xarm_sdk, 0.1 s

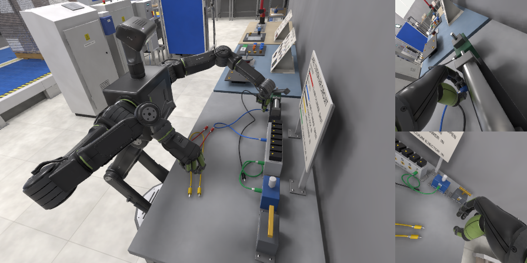R 347 -309 246, 0 0 -100, 100 -7 0, 24, tips 16 27 124, 24 66 125, 6 66 125, -10 40 66, -21 39 59. L 551 393 57, -3 0 -100, 6 -100 0, 8, tips 14 -36 124, 23 -60 125, 7 -59 125, -10 -43 56, -22 -42 51. Base. Camera 542 -733 749, -28 74 -61, 95 30 -8
right.set_servo_cartesian([347.3, -309.3, 246.1, -180.0, 0.2, 85.8])
right.set_gripper_position(217)
right.move_thumb(15.6, 26.9, 124.4)
right.move_index(23.6, 66.2, 125.2)
right.move_middle(6.2, 66.4, 125.3)
right.move_ring(-9.9, 40.2, 66.1)
right.move_little(-21.0, 39.0, 59.3)
left.set_servo_cartesian([551.0, 393.2, 56.8, -179.8, 1.9, 3.5])
left.set_gripper_position(74)
left.move_thumb(14.3, -36.0, 123.9)
left.move_index(22.7, -60.0, 124.8)
left.move_middle(6.5, -58.7, 124.9)
left.move_ring(-9.9, -42.9, 55.9)
left.move_little(-22.0, -41.9, 51.0)
base.move(0.0, 0.0, 0.0)

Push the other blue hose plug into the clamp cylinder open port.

right.set_servo_cartesian([347.7, -309.3, 246.0, -179.9, 0.1, 85.8])
right.set_gripper_position(216)
right.move_thumb(15.2, 26.6, 124.4)
right.move_index(23.6, 66.1, 125.2)
right.move_middle(7.0, 67.1, 124.9)
right.move_ring(-9.9, 40.2, 65.7)
right.move_little(-21.1, 39.2, 58.9)
left.set_servo_cartesian([560.4, 389.9, 58.8, -181.2, -0.2, 3.5])
left.set_gripper_position(0)
left.move_thumb(19.2, -76.7, 100.9)
left.move_index(19.6, -37.1, 114.0)
left.move_middle(5.0, -37.9, 113.0)
left.move_ring(-10.8, -42.9, 56.7)
left.move_little(-21.5, -41.5, 51.3)
base.move(0.1, 0.0, 0.0)
